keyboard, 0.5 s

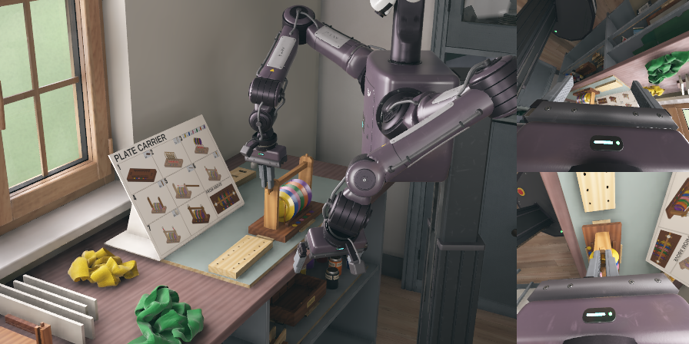R 30 789 1935, 7 99 13, -87 0 50, 9. L 142 733 1357, -15 82 55, -97 0 -26, 110. Base. Camera 973, 0 36 93, 100 0 0

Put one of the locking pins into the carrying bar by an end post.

R> f5 x9
